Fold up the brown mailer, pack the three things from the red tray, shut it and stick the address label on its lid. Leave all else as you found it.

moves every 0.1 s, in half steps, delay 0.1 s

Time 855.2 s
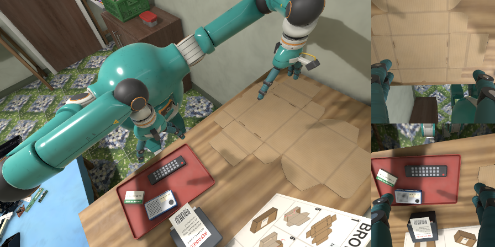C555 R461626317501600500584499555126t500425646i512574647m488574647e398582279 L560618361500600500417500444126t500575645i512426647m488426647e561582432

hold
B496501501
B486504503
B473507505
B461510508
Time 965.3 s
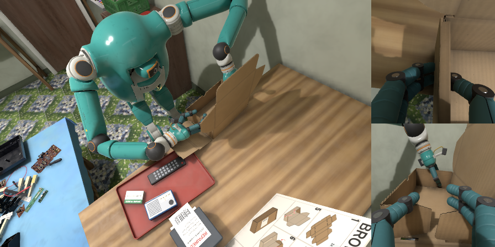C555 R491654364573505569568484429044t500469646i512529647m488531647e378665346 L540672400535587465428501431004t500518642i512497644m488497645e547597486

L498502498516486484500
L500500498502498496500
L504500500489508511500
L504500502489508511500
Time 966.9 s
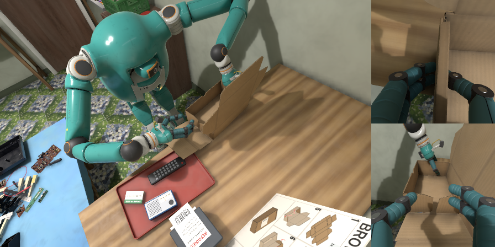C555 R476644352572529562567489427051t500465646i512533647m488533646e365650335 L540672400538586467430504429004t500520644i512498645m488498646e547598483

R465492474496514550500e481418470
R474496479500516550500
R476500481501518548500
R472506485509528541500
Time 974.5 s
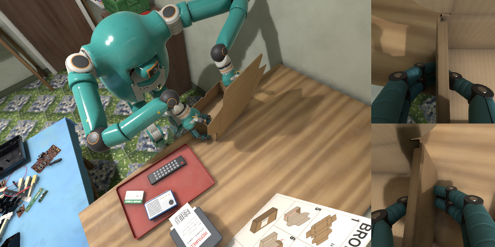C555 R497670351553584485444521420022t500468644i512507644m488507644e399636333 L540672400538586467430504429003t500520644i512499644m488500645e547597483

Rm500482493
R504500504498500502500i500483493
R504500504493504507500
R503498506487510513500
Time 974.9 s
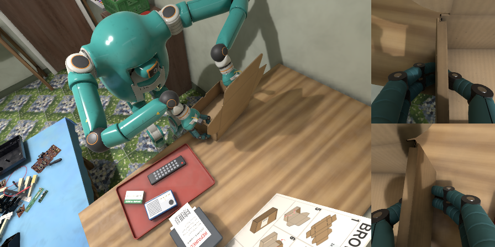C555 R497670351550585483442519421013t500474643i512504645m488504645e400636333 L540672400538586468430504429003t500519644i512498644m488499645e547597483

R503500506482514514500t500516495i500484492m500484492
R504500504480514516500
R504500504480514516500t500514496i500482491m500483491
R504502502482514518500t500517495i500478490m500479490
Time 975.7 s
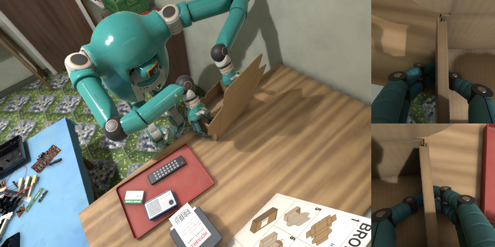C555 R497670351527586456428488431003t500480642i512501645m488500645e417631340 L540672400539586468430505429003t500519644i512498644m488499645e547597483

R501498490511496489500 L502500478500506500500
R502498480505504494500 L509500459500510500500
R505498470500510498500t500516495i500480489 L514500445500512500500
R506500464500512500500 L517500436500514500500
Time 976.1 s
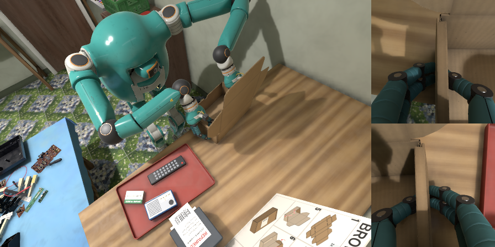C555 R497670348532586461428495431003t500479643i512499645m488499645e413631337 L542672395537587467427505431003t500519644i512498644m488499645e547598481

R504500462500514500500 L518500430498516500500t500483493i500522486m500517491
R504500462500514500500 L516500429498516500500
R504500466500512500500 L513500439500514500500e499504458
R505500474500508500500 L510500451500512500500e498500466
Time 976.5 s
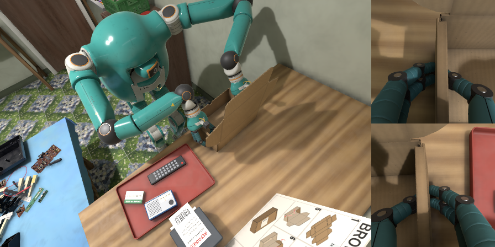C555 R497670339527587458421495439003t500479643i512499646m488499645e412631337 L547672381534587463421505439003t500519644i512498644m488499646e548600473

R504500486500506500500 L504500468
L498500486498504500500
hold
hold
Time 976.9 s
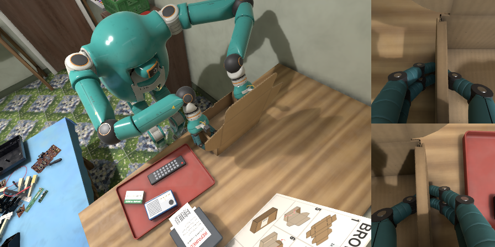C555 R497670336526587457419495442003t500479643i512499646m488499646e412630337 L548672377533586462419505442003t500519644i512498644m488499646e547600468

Rt500516494i500479487 B504501500
B516504500
B531508501
L501506490500502502500 B542512502
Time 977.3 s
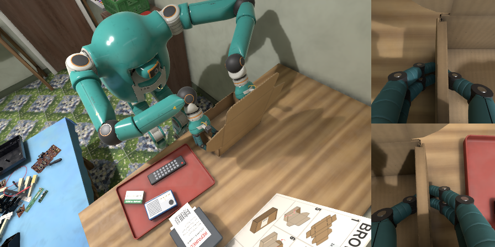C555 R500670334526586457419495442003t500479643i512499646m488499646e414631335 L551671374533586462419505442003t500519644i512498644m488499646e550601467

B547513502
L496500496 B543511501
L492500497 B531508501
B516504501
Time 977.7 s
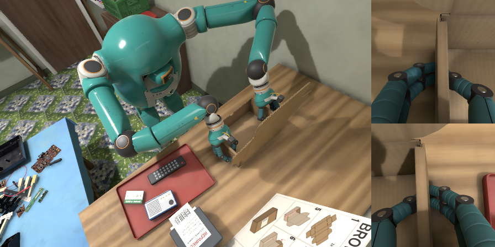C555 R517670321526587457419495441003t500479643i512499646m488499645e431630323 L569672362532587462419505442003t500519644i512498644m488499646e565600456

hold
hold
hold
hold
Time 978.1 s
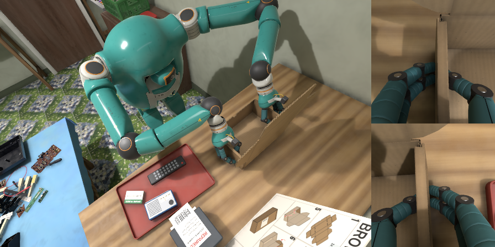C555 R519670320526587457419495441003t500479643i512499646m488499646e434630320 L570672362533586462419505441003t500519644i512498644m488499646e569601453

hold
hold
R502500504493494487500 L494500497486498496500
R502500504487490474500e463532492 L494500499473494493500
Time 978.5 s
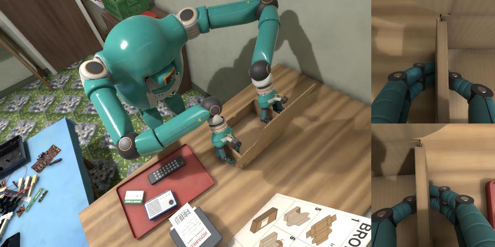C555 R519670320527586457420496441003t500479643i512499646m488499645e434630321 L570672361533586461419504441003t500519644i512498644m488499646e568600453

R499498508485492474500e468544500 L492500499473498491500
R501500508486496482500t500516494i500478486m500482490e481544508 L492500497479502490500
R503504506487498489500e491538511 L494506497485502492500
R505508507489500491500 L494510497489500493500
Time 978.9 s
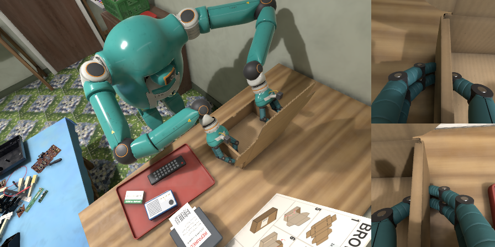C555 R518670320541576449422501438003t500478644i512499646m488499645e427638320 L570672362540576448421500439003t500519644i512499644m488499646e569603459

R505510507491502493500e498526514 L492512497491500493500
R505512507492500495500e500526514 L492514495493500493500
R505514507e501520510 L492516495
Rt500519492i500483490m500484491 Lt500478490i500513493m500516491
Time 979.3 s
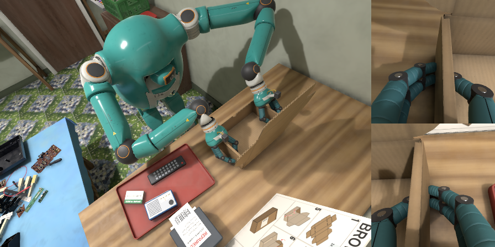C555 R518670320544572446422501438003t500478644i512499646m488498645e426643322 L570672362542572445421499439003t500520645i512499644m488499645e569604460

hold
L492514495495498493500
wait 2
R503520506492502501500t500517493i500483490m500485492 L494520497497498492500t500481491i500513493m500515492
R503526506492502503500t500514494i500485491m500487493e508520515 L494526497499498490500t500483493i500511494m500513493
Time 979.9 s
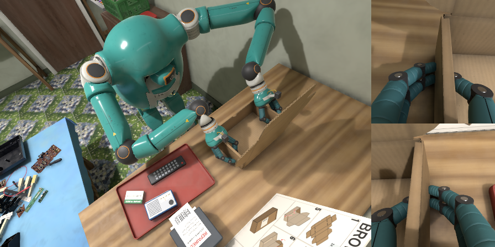C555 R518671320544572446422501437003t500478644i512499646m488499645e426644322 L570672362541573445420499440003t500519644i512499645m488499645e569604460

R503526506492502503500t500512495i500487492m500488494e506522515 L494528497t500485494i500510495m500512494
Rt500511496i500488493m500490495 Lt500486495i500509496m500511495
R503526506t500510497i500489494 Lt500487495i500508496m500510495
Rm500491496 Lt500488495
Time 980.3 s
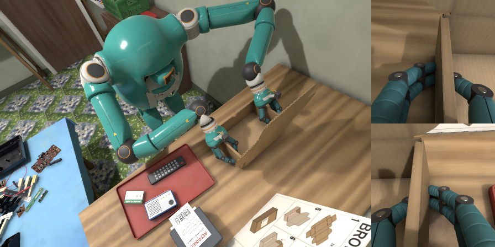C555 R518671320544572446422500437004t500477644i512499646m488498645e426645323 L570672362541573445420500440004t500520644i512498645m488499645e569604460

Rt500509497i500490495 Li500507496m500509495
Rm500492496 Lt500489496m500509496
Rt500508498i500491496 Lt500490496i500506497m500508496
Rt500504499i500496498m500497498 L494526497t500496499i500503499m500504499
Rt500499500i500501500m500501500e508518517 L494524497497496490500t500501500i500500501m500500501
R504524504489504507500t500498500i500502500m500502500 L496524498500496486500t500502500i500498500m500498500
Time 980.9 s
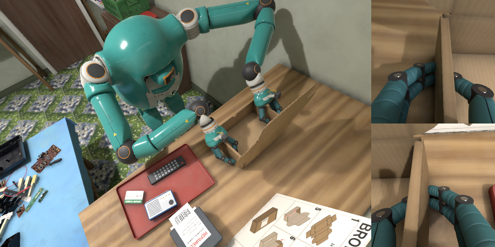C555 R518671320544572446422500437005t500476644i512499646m488499645e426647323 L570672362541573445420500440005t500520645i512498645m488498645e569604460

R502522502485504510500t500497500i500503500m500503500e520516520 L498524500504496482500t500503500i500497500m500497500
R500520502482504514500t500497500i500504500m500505501e524512519 L500524502508496479500t500503500i500496500m500496500
R500520500480506516500t500490500i500516500m500518501 L500524502509494477500t500510500i500484501m500484500
R500520502481506512500t500482501i500528501m500529501 L500524502504494478500t500517500i500479501m500476501
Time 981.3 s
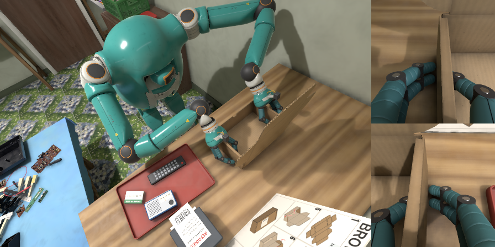C555 R517671320541572444423494436011t500472644i512502646m488500644e427647325 L570672362544573448419507441012t500524645i512495645m488496646e569604459

Rt500481501 L496524500t500518500i500478501
R506500505t500489501m500518501 L494504497t500510500m500485501
R506472505490506503500t500491501m500508501 L494476497499496490500t500499500m500493500
R505438513505506507500e536466502 L490444501506494503500t500493500
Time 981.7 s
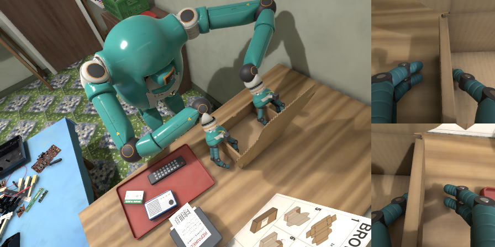C555 R517670319537572441424487437055t500456645i512528647m488528646e430646325 L571671363548573451420513441052t500542645i512472646m488472647e569604457

R500416520526508515500t500503500e548446501 L483420508518492522500t500491500
R497412526542508519500t500507500e550434502 L475412511526494537500t500493500e494450495
R499408528552508520500t500510500e552428504 L472406513531494546500e493458487
R499420524546506517500t500509500e540432502 L475422511528496541500
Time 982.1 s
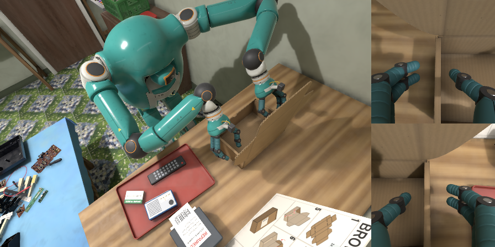C555 R517655324529584455422493437056t500456646i512529647m488530646e437637325 L567656364538584461421508439046t500534645i512471646m488470647e568596457

R498460514525502509500t500508500e518462500 L483458504513500524500
R498492504506500503500t500507500 Lt500499500
hold
hold
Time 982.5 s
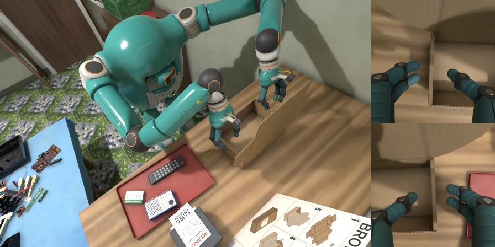C555 R516644328521594474421500438046t500466646i512529647m488530646e442627325 L563646366521594473421500439044t500532645i512470646m488470647e567591455

hold
hold
L500504500
R500504500
hold
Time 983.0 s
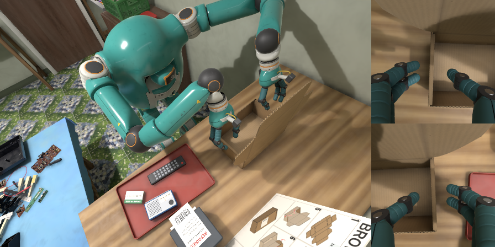C555 R516644328521594473421500438044t500469646i512529647m488530646e442628325 L563646366521594473421500439044t500531645i512470646m488470647e567591455

hold
hold
R454500479501488506500t500493500i500508500m500507500e457496469 L522496537490502497500m500501500
R408498458503476510500t500487500i500514500m500513500e409476435 L542492575481502494500t500493499i500505499m500505499
R389496449505470513500e381452426 L548490590479502494500t500497500i500503500m500503500
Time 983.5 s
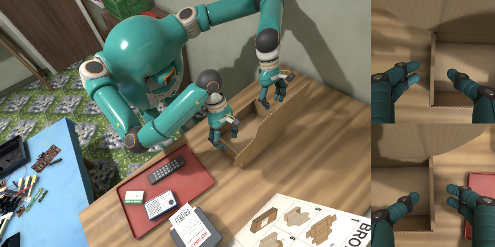C555 R510644325520595475425498433049t500466646i512532647m488533647e433625318 L567645371522592468421498439043t500531645i512471646m488471647e567590468

R389498451504470515500e374434436 L545490582481504494500t500494499i500505499m500505499
R389498449506470515500e373424452 L531494550487502494500t500486496i500512497m500512497
R389498449506470515500e371424467 Lt500497500i500502500m500502500
R391500448505472513500m500501500e379446483 Lt500503501i500498501m500498501
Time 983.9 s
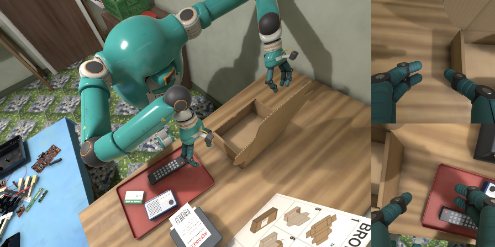C555 R488644316516597480440494420069t500456646i512543647m488542647e412614309 L574643385525586457419494441030t500524644i512476645m488476646e563588484

R389506449505474513500e386474495 Lt500508503m500494502
R393508452501474510500
R391512452499474506500 L502500502
R392518454499476506500
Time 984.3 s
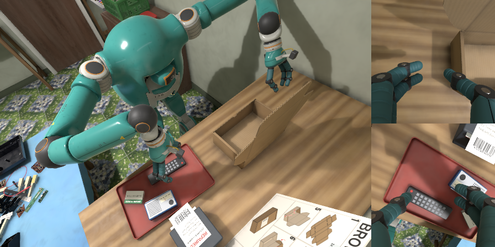C555 R464644305512598485459491409070t500456646i512543647m488543647e385606307 L574643385526586456419494441034t500526645i512475646m488475646e563587485

R393516452499476506500
R395516452499476506500
R398522454501476506500
R420550463514472516500
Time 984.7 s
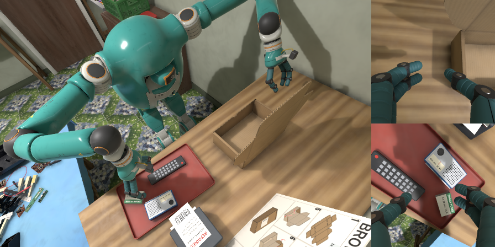C555 R441648295511598486477489403070t500456646i512543647m488543646e361601314 L574643385525586457419494441035t500527646i512475646m488475647e563588485

R447572474526470523500
R477554487520480518500
R494518495505492507500
hold
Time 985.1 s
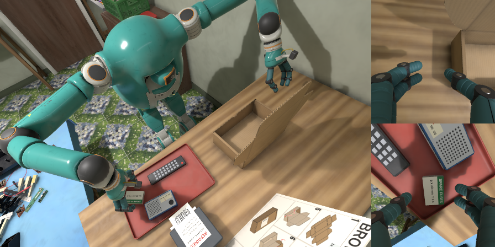C555 R428660289500600501497501400070t500456646i512543647m488543646e358604316 L575644385525587457419494441035t500527646i512475646m488475647e563588485

hold
hold
hold
hold
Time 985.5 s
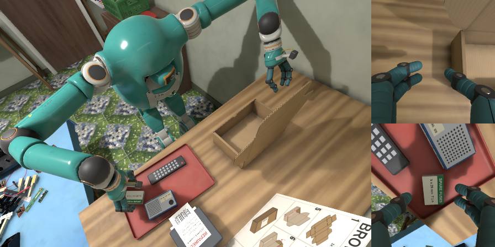C555 R428659289500600500497500400070t500456646i512543647m488543646e358603316 L574643385525586457419494441035t500527646i512475646m488475647e563588485

hold
hold
R500522500t500505500i500495500m500495500
R498542500500502500500
R496548502m500495500
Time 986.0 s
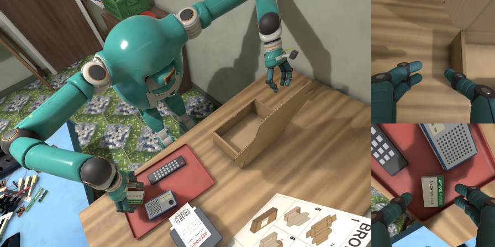C555 R428663289500600500497500400066t500458646i512541647m488541647e358604316 L574643385525586457419494441035t500527646i512475646m488475647e563587485

R498540502t500505500i500495500m500495500
R500530500t500505500i500495500m500495500
R500518500t500505500i500495500m500495500
R500508500t500505500i500495500m500495500
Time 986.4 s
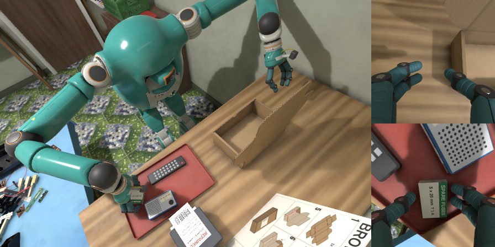C555 R428670289500600500496500400055t500464646i512536647m488535647e358607316 L574644385525586457419494441035t500527646i512475646m488475647e563588485

Rt500505500i500494500m500495500
Rt500505500i500494500m500495500
Rt500506500i500494500m500495500
Rt500506500i500494500m500495500
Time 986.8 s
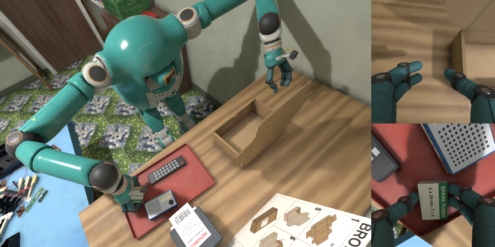C555 R428671289500600500496500400044t500469646i512530647m488530647e358608316 L574643385525586457419494441035t500527646i512475646m488475647e563588485

Rt500502499i500498499m500499500
Rt500511497i500491498m500493499
Rt500520493i500484495m500485496
Rt500527489i500479493m500479493
Rt500526490i500479493
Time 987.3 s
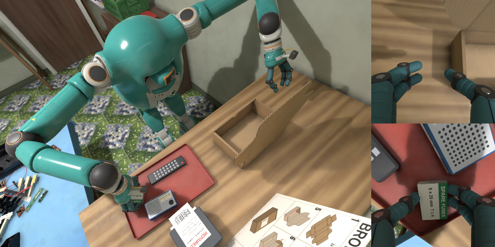C555 R428671289500600500496500400040t500472645i512528647m488528647e358608316 L574644385525586457419494441035t500527646i512475646m488475647e563588485

Rt500526490i500478493
Rm500479494
R498500500
R498500502
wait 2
